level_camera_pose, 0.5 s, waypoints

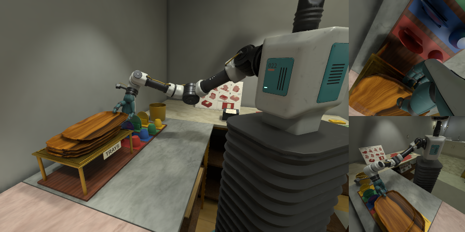R -284 262 754, -32 22 -92, 7 97 21, 32, tips 15 22 124, 21 69 125, 4 69 125, -12 69 122, -27 72 109. Base. Camera 445, 1 32 95, 100 -2 0
R429566439468522408507597521032t500500500i500500500m500500500r500500500l500500500 B500500500

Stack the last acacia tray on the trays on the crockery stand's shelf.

R432565448468522408507597521030t500501500
